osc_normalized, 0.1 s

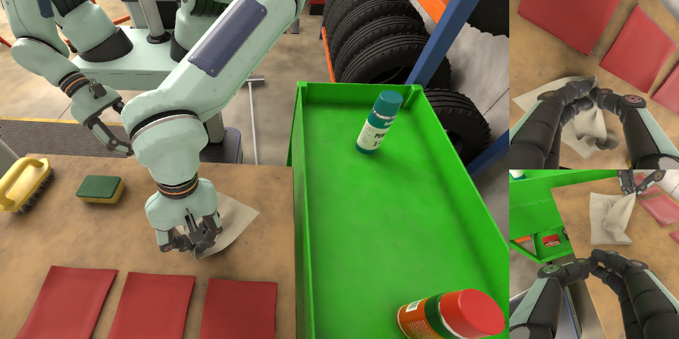R 469 96 882, 31 63 -71, 90 -44 0, 0, tips 0 -4 173, 15 4 176, -15 4 176. L 705 283 862, 16 -8 -98, 57 -81 15, 0, tips 0 3 175, 15 -11 179, -15 -15 174. Camera 872 433 1345, -60 -6 -80, -8 100 -2

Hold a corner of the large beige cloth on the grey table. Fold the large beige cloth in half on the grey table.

[-0.001, -0.013, -0.002, 0.000, 0.000, 0.000, 1.00, 0.000, -0.030, 0.022, 0.000, 0.034, 0.016, 0.000, 0.027, 0.017, 0.000, 0.000, 0.000, 0.000, 0.000, 0.000, 1.00, 0.000, 0.000, 0.000, 0.000, 0.000, 0.000, 0.000, 0.000, 0.000]
